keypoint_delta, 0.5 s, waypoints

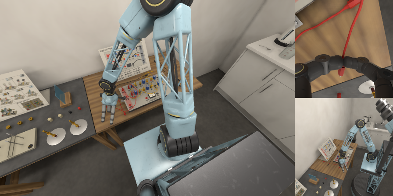R -267 724 402, -19 98 -6, -6 -7 -100, 0, tips 0 -13 159, 30 126 156, 0 7 161, -30 113 167. Base. Camera 790, 0 83 56, 100 0 0

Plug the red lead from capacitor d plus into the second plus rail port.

R497409507572502507584502509t500508495i500502498m500487492r500512490 B500500500
